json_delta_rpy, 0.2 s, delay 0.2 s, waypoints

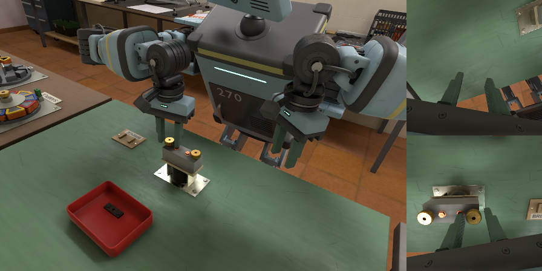R 441 -46 110, 1 0 -100, 20 -98 0, 36. L 392 224 162, 0 -2 -100, -57 -82 1, 39. Base. Camera 855 302 502, -70 -42 -57, -55 83 6

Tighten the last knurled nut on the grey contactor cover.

{"right": {"position": {"x": 0.1, "y": -0.2, "z": 0.0}, "rotation": {"roll": -1.0, "pitch": 0.2, "yaw": 49.0}}, "left": {"position": {"x": 0.5, "y": -0.7, "z": 0.1}, "rotation": {"roll": -0.1, "pitch": 0.1, "yaw": 0.4}}, "base": {"forward": 0.0, "left": -0.3, "turn_left": 0.0}}
